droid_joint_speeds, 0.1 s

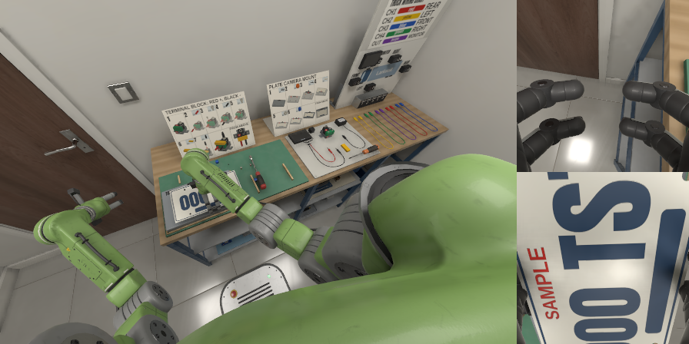R joints -28 4 48 55 44 -127 -107, 515 31 82, 8 2 -100, -100 0 -8, 126, tips 18 -82 142, 18 80 143, -18 81 143, -18 -82 142. L joints 29 0 26 89 41 -86 96, 603 419 141, 70 10 -71, 15 -99 0, 30, tips 18 23 131, 18 -23 131, -18 -23 131, -18 23 131. Torso joints 801. Base. Camera 100 -26 777, 52 -22 -82, -39 -92 0

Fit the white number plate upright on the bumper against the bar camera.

[-0.01, 0.13, -0.19, -0.07, -0.13, 0.21, -0.11, 0.00, 0.000, 0.000, 0.000, 0.000, 0.000, 0.000, 0.000, 0.000, 0.000, 0.000, 0.000, 0.000, 0.00, 0.00, 0.00, 0.00, 0.00, 0.00, 0.00, 0.76, 0.000, 0.000, 0.000, 0.000, 0.000, 0.000, 0.000, 0.000, 0.000, 0.000, 0.000, 0.000, 0.000, 0.000, 0.000, 0.00]
